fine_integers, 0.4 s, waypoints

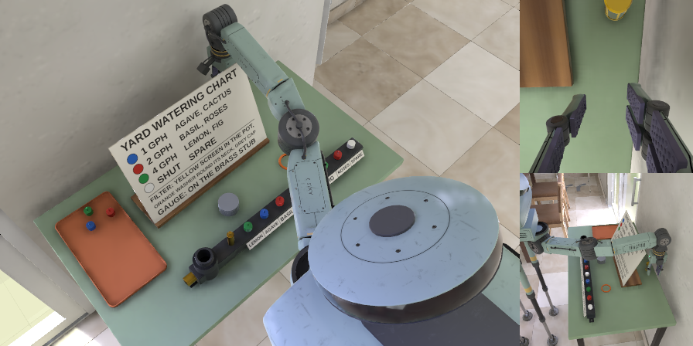R 859 -257 103, 0 0 -100, 100 0 0, 44. Base. Camera 71 308 1160, 40 -35 -85, -66 -75 0
85897,-25683,10263,-22170,-22253,87,4415,0,0,0

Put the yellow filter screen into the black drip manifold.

86670,-15976,10194,-22154,-22234,15,4415,6,8,3
